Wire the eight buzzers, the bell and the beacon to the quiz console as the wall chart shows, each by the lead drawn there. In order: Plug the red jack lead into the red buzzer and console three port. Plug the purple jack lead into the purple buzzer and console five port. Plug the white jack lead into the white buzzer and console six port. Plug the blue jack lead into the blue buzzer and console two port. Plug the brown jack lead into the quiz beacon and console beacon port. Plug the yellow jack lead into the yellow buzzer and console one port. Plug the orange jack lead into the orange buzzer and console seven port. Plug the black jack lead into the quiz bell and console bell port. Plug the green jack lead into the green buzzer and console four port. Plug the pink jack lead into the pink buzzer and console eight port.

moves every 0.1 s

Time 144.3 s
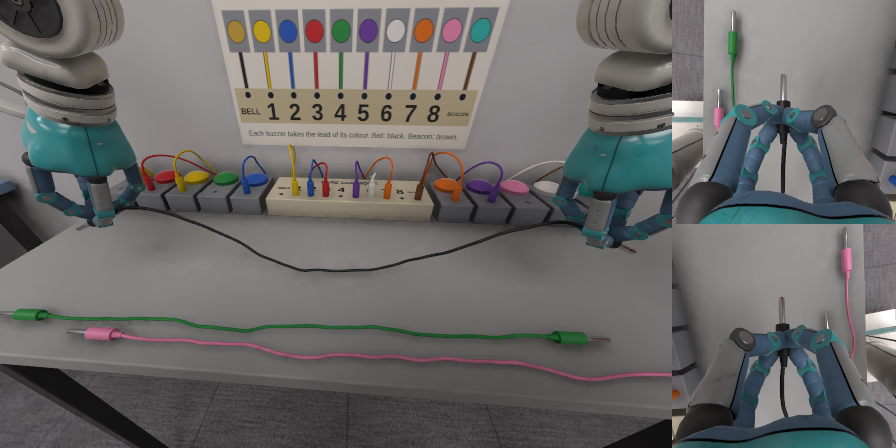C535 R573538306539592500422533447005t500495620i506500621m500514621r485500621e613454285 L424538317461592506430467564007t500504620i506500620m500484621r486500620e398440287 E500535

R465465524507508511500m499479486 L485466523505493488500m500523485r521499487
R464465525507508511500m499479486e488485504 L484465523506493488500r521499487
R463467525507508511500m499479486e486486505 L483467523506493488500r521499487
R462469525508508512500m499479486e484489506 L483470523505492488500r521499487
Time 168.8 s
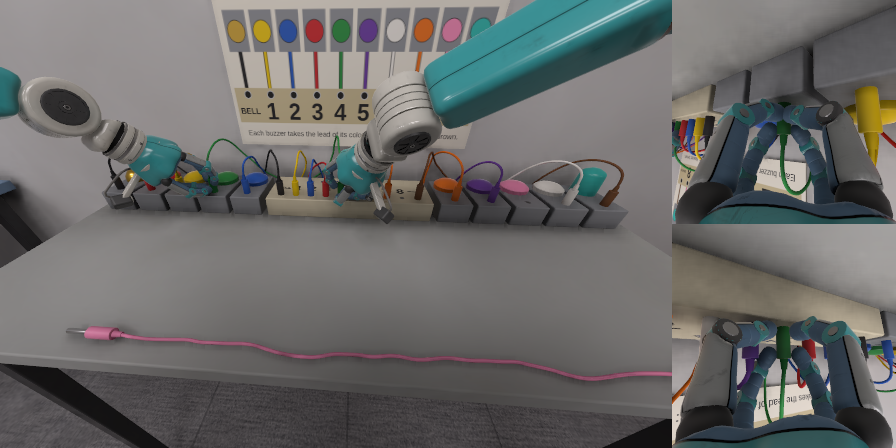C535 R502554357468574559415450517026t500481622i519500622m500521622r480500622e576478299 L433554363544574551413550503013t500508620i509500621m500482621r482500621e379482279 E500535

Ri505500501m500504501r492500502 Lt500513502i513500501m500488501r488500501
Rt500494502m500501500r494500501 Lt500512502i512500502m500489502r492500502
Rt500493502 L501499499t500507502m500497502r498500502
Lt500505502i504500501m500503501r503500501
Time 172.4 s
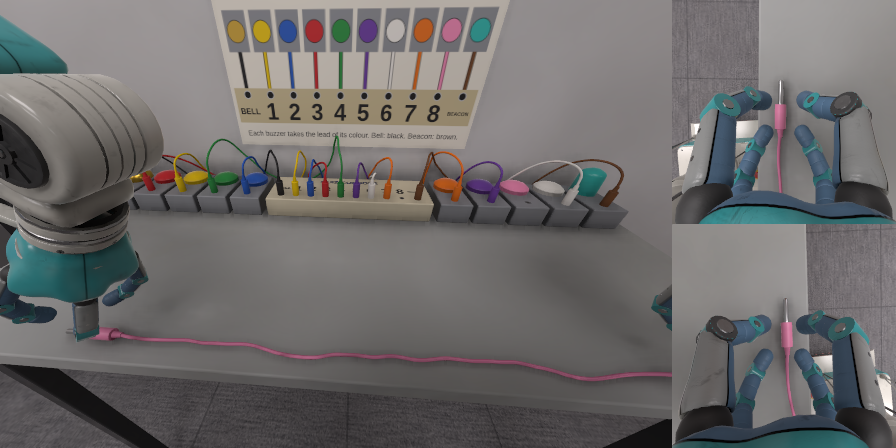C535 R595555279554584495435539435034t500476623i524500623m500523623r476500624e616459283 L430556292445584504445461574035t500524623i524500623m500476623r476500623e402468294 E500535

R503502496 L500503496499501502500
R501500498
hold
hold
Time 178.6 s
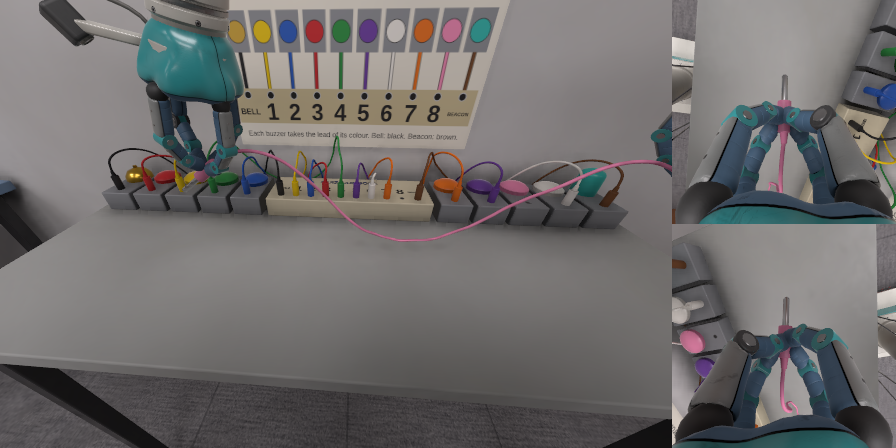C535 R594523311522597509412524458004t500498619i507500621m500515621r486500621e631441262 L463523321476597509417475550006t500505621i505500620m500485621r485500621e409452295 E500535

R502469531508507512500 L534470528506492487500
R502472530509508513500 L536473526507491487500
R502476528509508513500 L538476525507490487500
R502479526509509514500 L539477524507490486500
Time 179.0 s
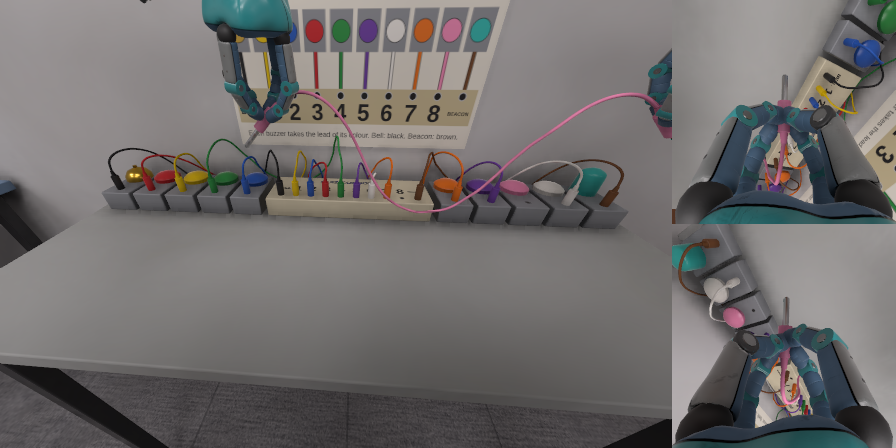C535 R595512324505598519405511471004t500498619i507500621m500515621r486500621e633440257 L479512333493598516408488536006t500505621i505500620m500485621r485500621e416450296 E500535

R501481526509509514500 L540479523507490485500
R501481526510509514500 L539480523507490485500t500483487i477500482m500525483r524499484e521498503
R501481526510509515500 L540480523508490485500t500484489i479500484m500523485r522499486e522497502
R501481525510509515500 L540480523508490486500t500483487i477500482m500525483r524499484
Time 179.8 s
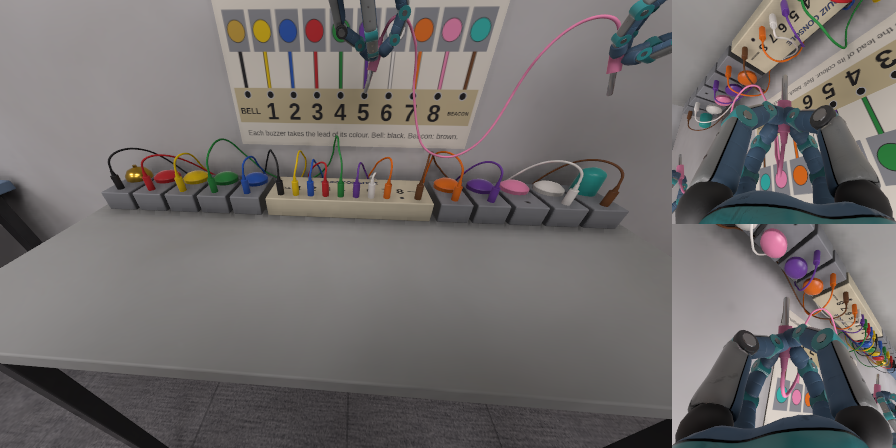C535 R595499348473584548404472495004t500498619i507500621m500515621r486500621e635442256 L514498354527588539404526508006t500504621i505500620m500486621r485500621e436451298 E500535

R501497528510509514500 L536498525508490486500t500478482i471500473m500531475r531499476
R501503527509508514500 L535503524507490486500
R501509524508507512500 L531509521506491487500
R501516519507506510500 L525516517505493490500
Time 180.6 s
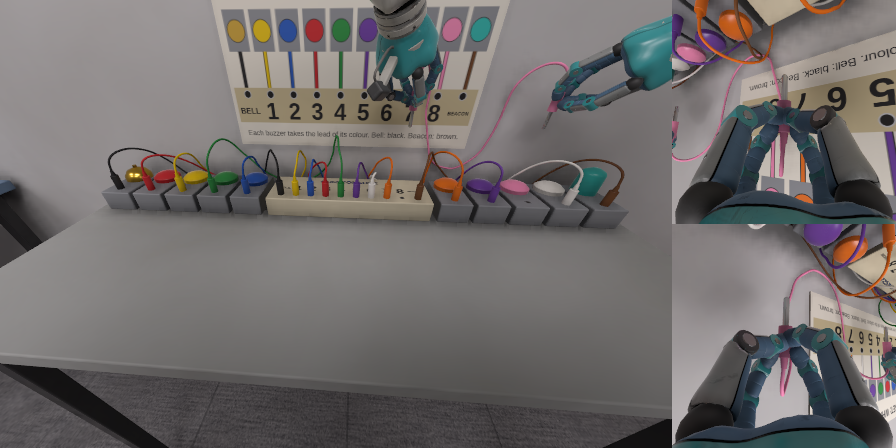C535 R595518363463566565414449503004t500498619i507500621m500515621r486500621e634454263 L532517367539574555413548496005t500504621i505500620m500486621r485500621e453466297 E500535

R499543492 L499543492r522499486
R499540488 L499540487r522499486
R499533484 L498532484r522499486
R498528480 L498528481r522499486
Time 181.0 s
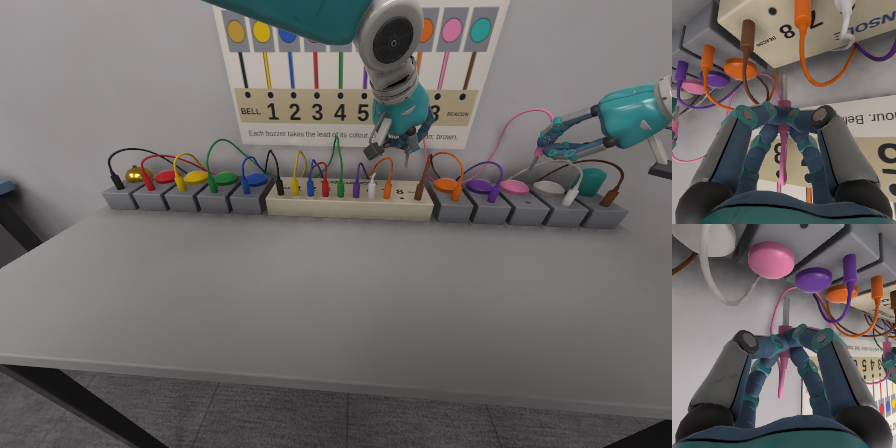C535 R594535357463566565414449502004t500498619i507500621m500515621r486500621e635461264 L532534362539574555412548496006t500504621i505500620m500486621r485500621e451475297 E500535

R499521481 L498521481r522499486
R499518484 L498518483r522499486
R499513489 L499513489r522499486
R499509494 L499510494r522499486
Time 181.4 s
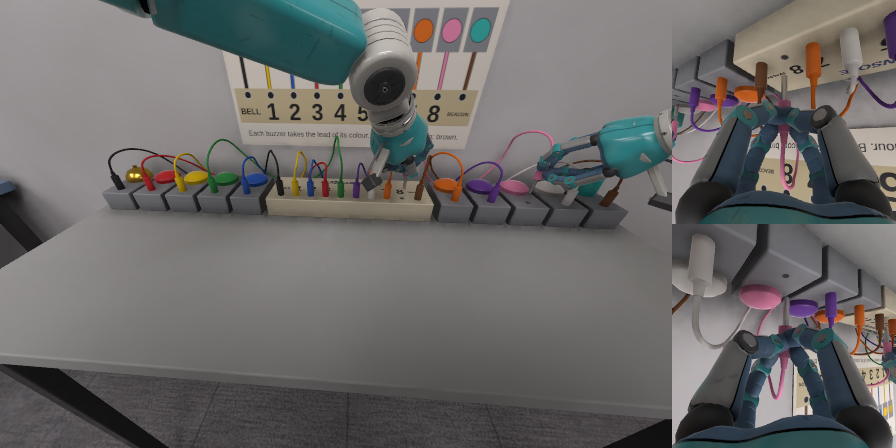C535 R594542352463566565414449503004t500498619i507500621m500515621r486500621e635461264 L531542356538574555412548496006t500504621i505500620m500486621r485500621e449479297 E500535

R500504497 L500505497r522499486
R500502498 L500501498r522499486
Lr522499486
R500498499 Lr522499486
Lr522499486
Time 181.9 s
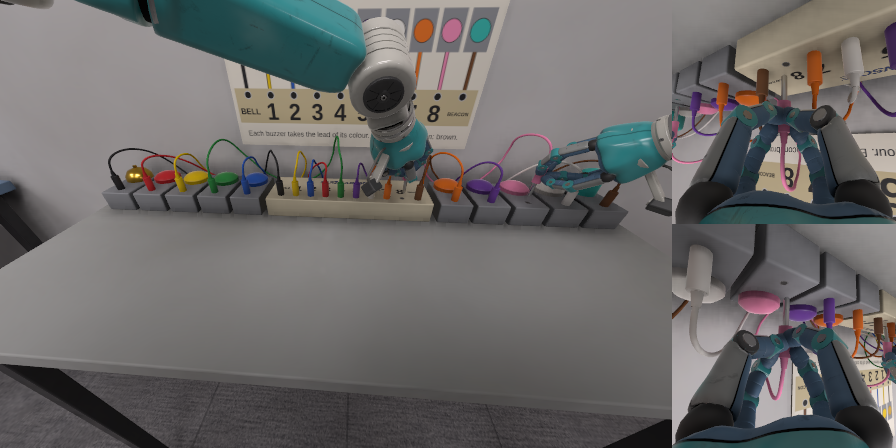C535 R594544351463566565414449503004t500498619i507500621m500515621r486500621e635462264 L531543356539574555412548496006t500504621i505500620m500486621r485500621e449480297 E500535

R502499498 L499499499r522499486
R504502496500500499500 L498501498r522499486
R505504496501500499500 L498503498r522499486
R502504498 L498504499r522499486
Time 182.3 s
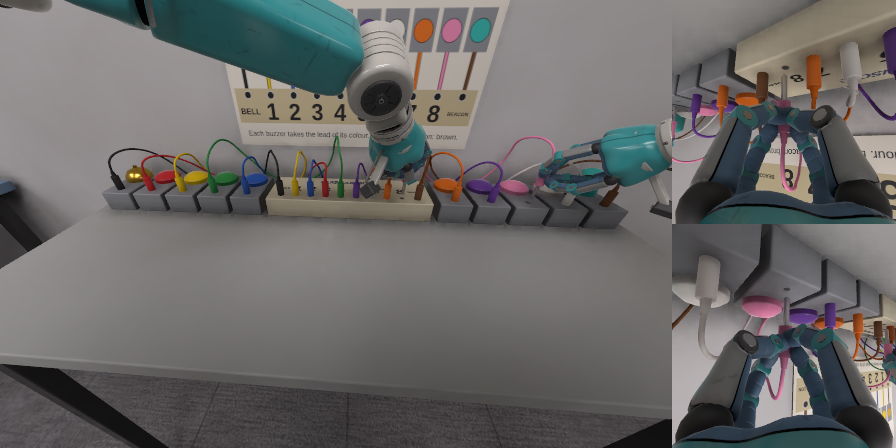C535 R595545350463566565414450502004t500498619i507500621m500515621r486500621e635463264 L531544355539574555412548496006t500504621i505500620m500486621r485500621e448481297 E500535

R500505499 L500505500r522499486
R498504501 L502505501r522499486e505501498
R499505502 L501505501r522499486
R500507500 L500506500
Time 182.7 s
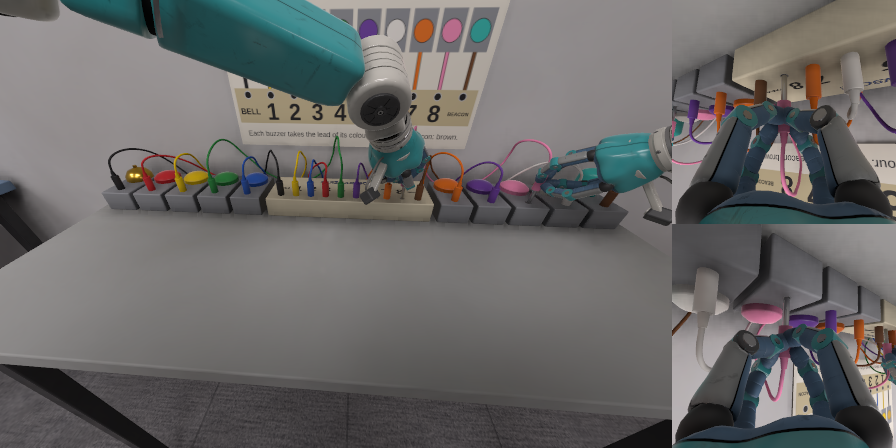C535 R595548351463566566414450502004t500498619i507500621m500515621r486500621e635465264 L531546356539574555412548496006t500504621i505500620m500486621r485500621e450482296 E500535

R500510498 L500510498
R500513499 L500513499
R501516499 L500515499
R501518498t500514490i475500480m500475483r524500483 L500518498t500482487i475500481m500526482r526500483
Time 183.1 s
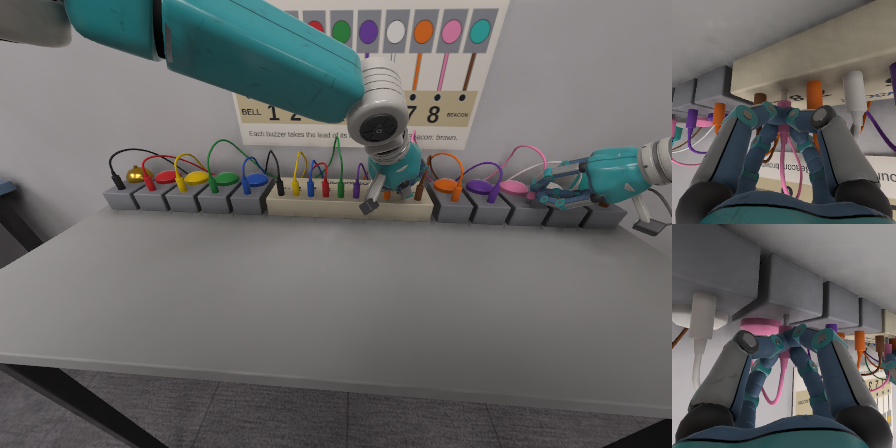C535 R595552352463565567414449502003t500498619i507500621m500515621r486500621e635470265 L531551357539574555413548497006t500504621i505500620m500486621r485500621e451485296 E500535

R501517497t500516487i472500476m500471479r527500479 L499517498t500480484i473500477m500529479r529500479
R501515498498500499500t500518485i469500472m500469475r530500476 L499516498t500478482i470500473m500531476r531500476
R501512498
R501508498 L499509498
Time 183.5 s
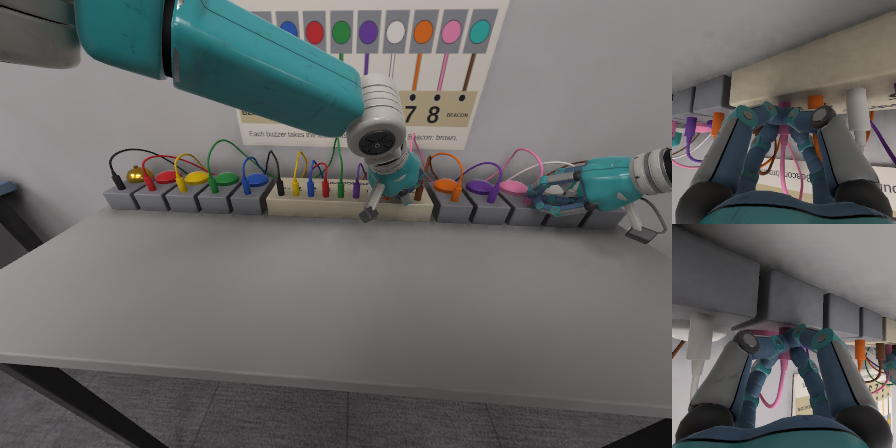C535 R595555352463565567414449501003t500499619i507500621m500516621r486500621e635472266 L531554357539573556413549497005t500504621i505500620m500486621r485500621e452488295 E500535

R501504498 L499504498
R501497498 L499497498
R501496498 L499495498
R501498498 L499498498
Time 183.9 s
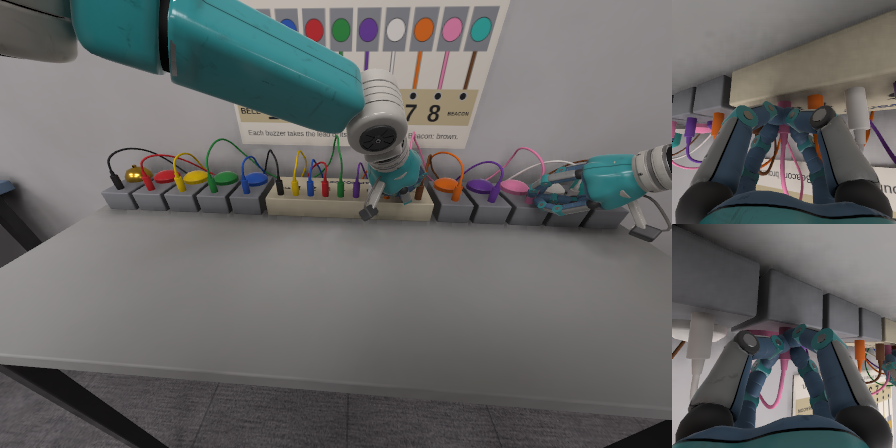C535 R595555351463566566414450502003t500499619i507500621m500516621r486500621e634470265 L531553356538574555412548496005t500504621i505500620m500486621r485500621e451487295 E500535

R501499498t500513490i475500480m500475482r524500483 L499500498m500531475
R501500498m500474482
Rt500515488i472500476m500471479r527500480
Rt500517485i469500472m500469475r530500476
hold
Rt500514488i473500476m500471479r527500479 Lt500481485i474500477m500529479r529500479
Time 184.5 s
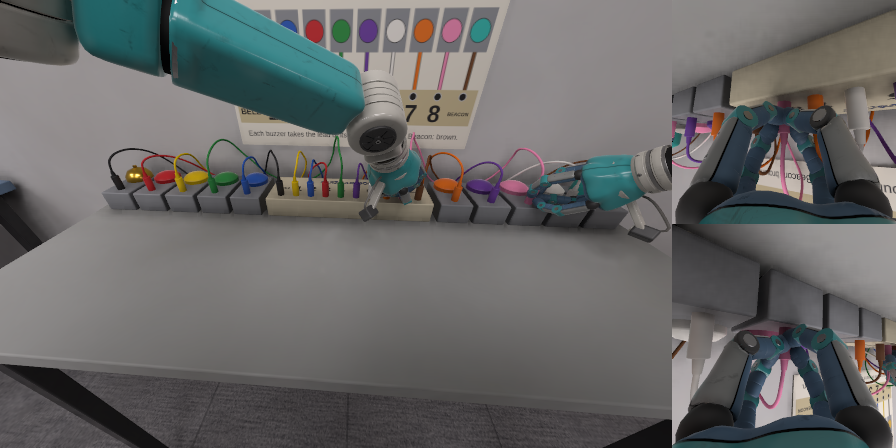C535 R595555351463566566414450502003t500499618i507500620m500516621r486500621e634471266 L531554356539574555412548497005t500504621i505500620m500486621r485500621e451487295 E500535

Rt500500497i488500490m500484490r514500491 Lt500495494i489500491m500515491r516500491
Rt500483504i509500501m500501500r497500501 Lt500513501i511500501m500498500r498500500
Rt500481505i517500503m500508502r490500503 Lt500518502i519500503m500491502r491500502
Rt500481505m500509503r489500503 Lt500516503i518500504m500490502r490500502
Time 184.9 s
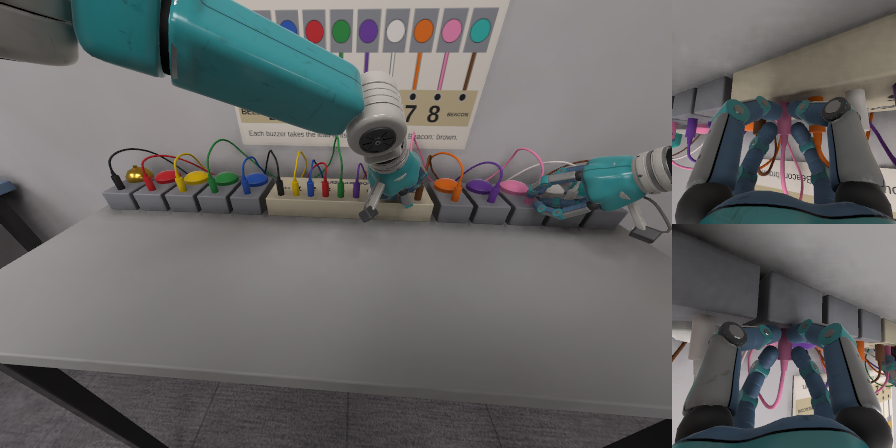C535 R595555351463566566414450502021t500485622i514500621m500520622r481500622e634471266 L531554356538574555412548496023t500517622i515500621m500481622r481500622e451487295 E500535

Rm500509502r489500502 L500499500t500510502m500490502r491500502
Rt500491502i510500503m500504501r496500501 Lm500496501r493500502
Rt500492502i509500502m500501500r499500500 Lt500505501r495500501
R501500497t500491502i510500503m500499500r501500500 L499498499m500501500
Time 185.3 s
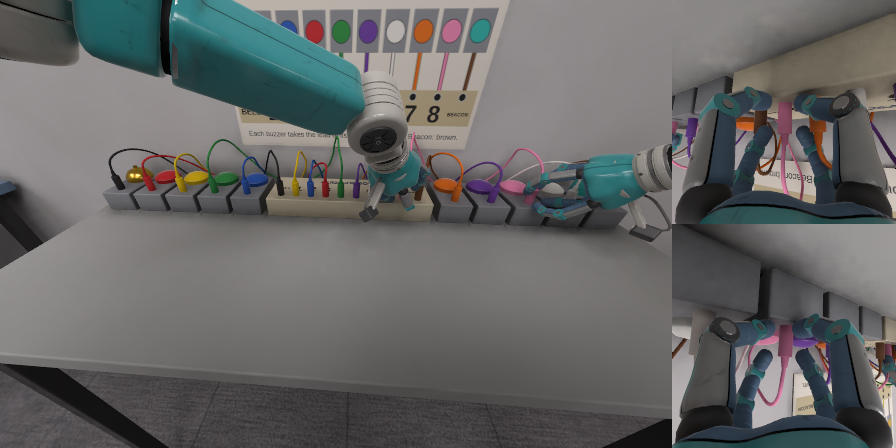C535 R595554351463566566414450502032t500480622i520500622m500525624r475500624e635471266 L531554356538574555412548496033t500521622i523500623m500475623r474500624e451487295 E500535

R502498495t500491502i510500502 L497495497t500505501
R504494491t500492502i509500502 L495490493t500505502m500501500r499500500
R506488486t500493502i501500500 L493484489t500502501r501500500
R507481482i497500500 L489479485t500499500e480482508
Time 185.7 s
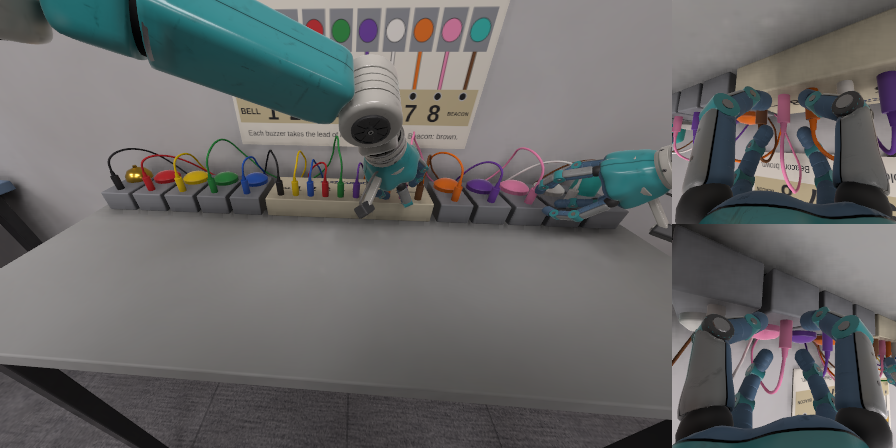C535 R597551346464566566413450502039t500472624i528500624m500524623r476500624e636466263 L529549352538574555412548496037t500526624i524500623m500476623r473500624e447484296 E500535

R508476479t500503500 L484474482r502500500
R506474478 L479472481r503500499
R504473478t500504499i498500499 L477472482t500499500
R501471479 L473471482
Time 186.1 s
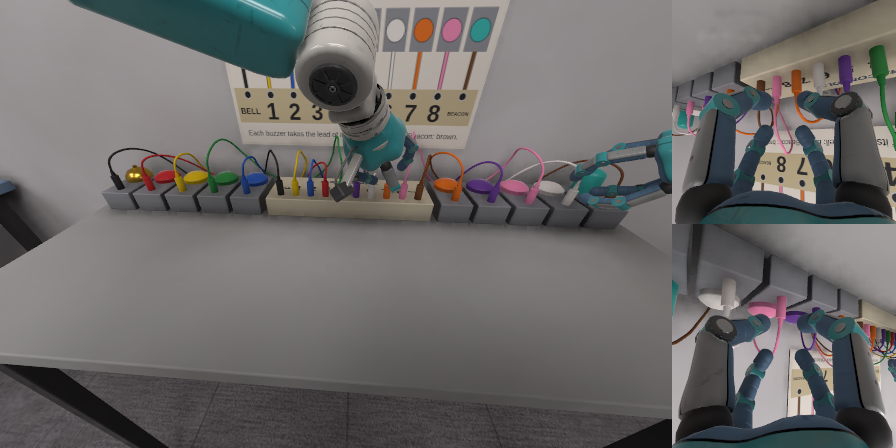C535 R600540338464566566413450503036t500475623i524500623m500524623r476500624e639455255 L519538345539574555413548496035t500524623i524500623m500476623r475500623e434475299 E500535

R499471479 L470470482r501500500
R498470480t500501500 L468470482
R498471480 L468471482499500501500e466475496
R498475483e503485478 L470473484e469475494
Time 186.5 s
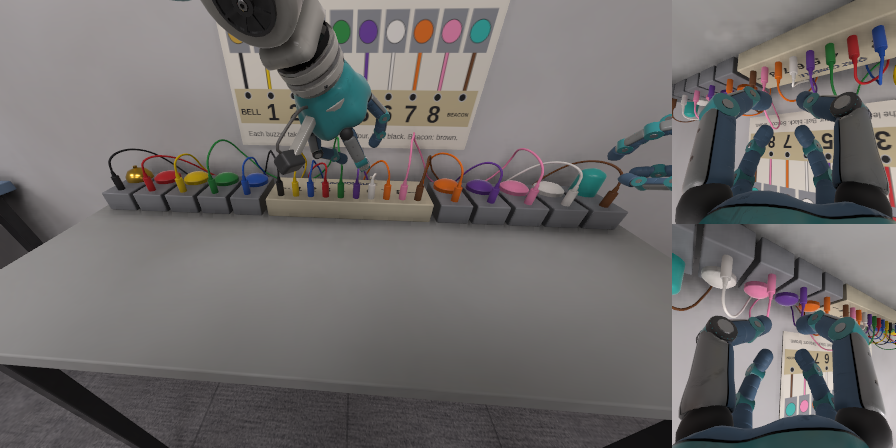C535 R600529329464566566413450503035t500476623i524500623m500524623r476500624e639444247 L506525337538574555412548496035t500524623i524500623m500476623r476500623e419466299 E500535

R498484490 L475477486
R499493495500499501500 L479481488
L484483491
R500499499500500500500 L492491495
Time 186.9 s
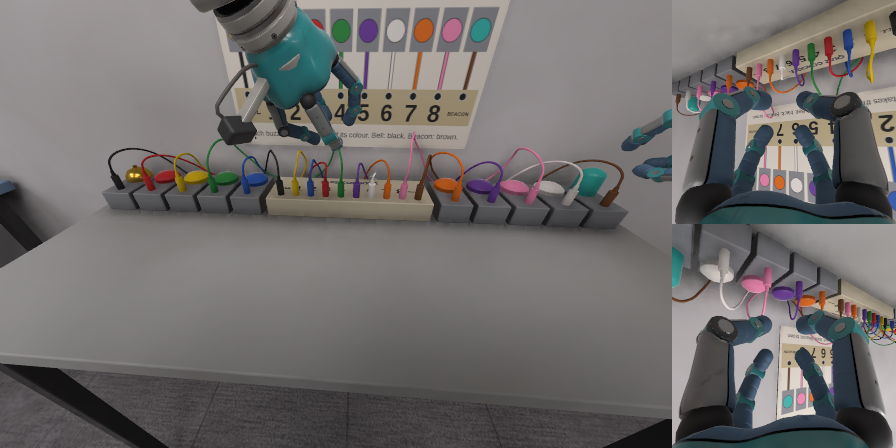C535 R600526328463566566414450502034t500476623i524500623m500524623r476500624e640443242 L497518333538575555412548496035t500524623i524500623m500476623r476500623e409458296 E500535

hold
hold
hold
L500499499
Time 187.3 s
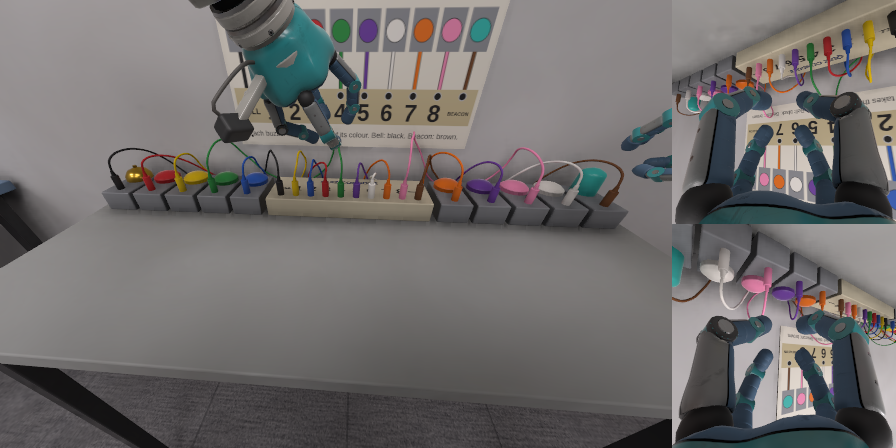C535 R599526328463566566414450502034t500476623i524500623m500524623r476500624e640442242 L497518333538575555412548496035t500524623i524500623m500476623r476500623e408458296 E500535

hold
hold
hold
hold
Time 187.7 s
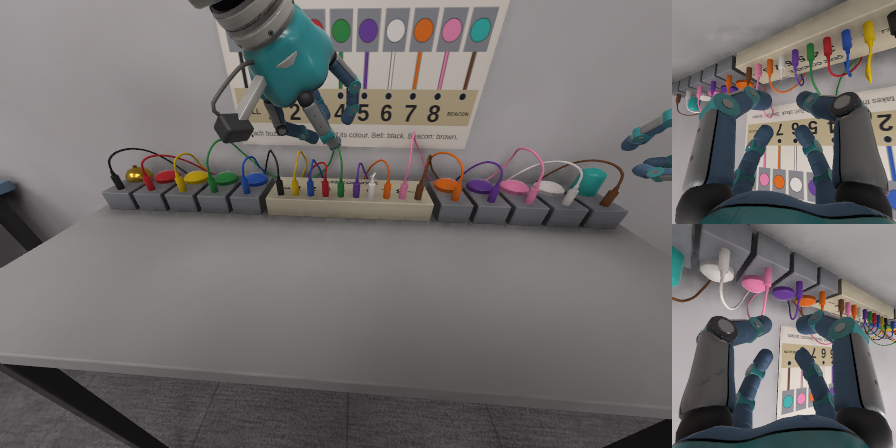C535 R599526328463566566414450502034t500476623i524500623m500524623r476500624e640442242 L497518333538575555412547496035t500524623i524500623m500476623r476500623e408458296 E500535

hold
hold
hold
hold
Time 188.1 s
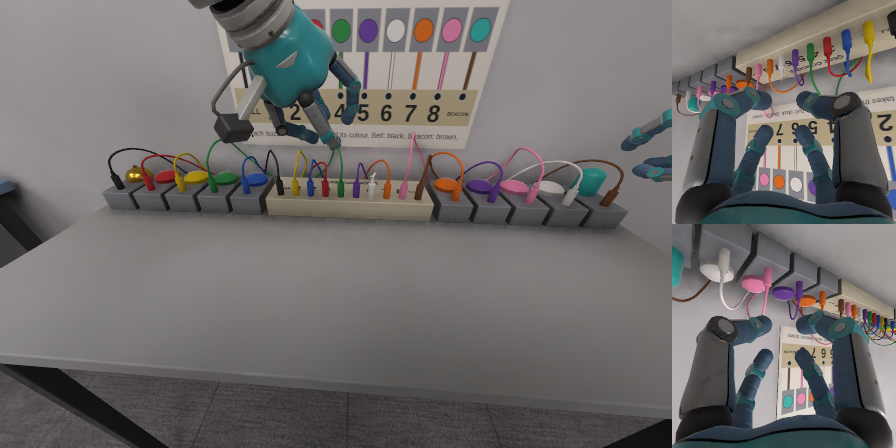C535 R599526328463566566414450502034t500476623i524500623m500524623r476500624e640442242 L497518333538575555412548496035t500524623i524500623m500476623r476500623e408458296 E500535

done
